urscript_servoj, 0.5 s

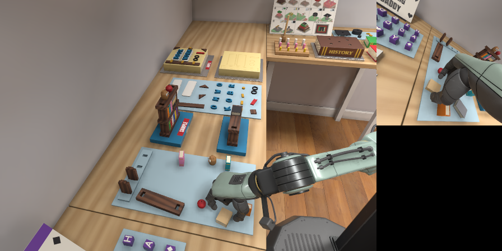R joints -26 -2 102 -29 -76 52, 531 120 47, 1 -1 -100, 90 -43 1, 31, tips 19 21 149, 19 91 150, 8 52 89, -13 48 80. Torso joints 799. Camera 582 487 690, 9 -75 -66, -100 -9 -3
servoj([-0.4453, -0.0368, 1.7749, -0.5140, -1.3212, 0.9108])
rq_move(187)
set_thumb([0.019, 0.021, 0.149])
set_index([0.019, 0.091, 0.150])
set_middle([0.008, 0.052, 0.089])
set_ring([-0.013, 0.048, 0.080])
set_torso([0.799])

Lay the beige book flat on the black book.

servoj([-0.4488, -0.0415, 1.7250, -0.5294, -1.2696, 0.9448])
rq_move(203)
set_thumb([0.020, 0.027, 0.148])
set_index([0.020, 0.084, 0.150])
set_middle([0.008, 0.053, 0.089])
set_ring([-0.013, 0.048, 0.079])
